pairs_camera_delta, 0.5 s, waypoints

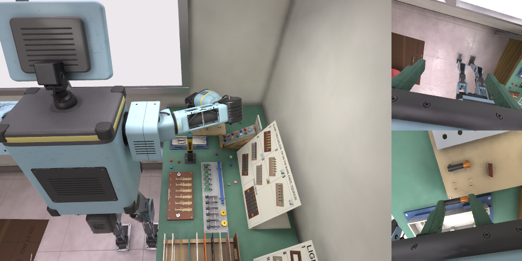R -7 -19 1423, 1 63 78, 100 -3 1, 44. L -695 -324 1133, 0 63 77, 100 -3 2, 110. Base. Camera 1146, 0 -64 -77

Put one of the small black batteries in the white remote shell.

R: position x=-73 y=+46 z=-36 rotation rx=-0.1 ry=+2.6 rz=-2.1 grip=-2 | L: position x=-1 y=+0 z=-1 rotation rx=-0.1 ry=-0.1 rz=+0.1 | base forward=+0 left=+0 turn_left=+0.0
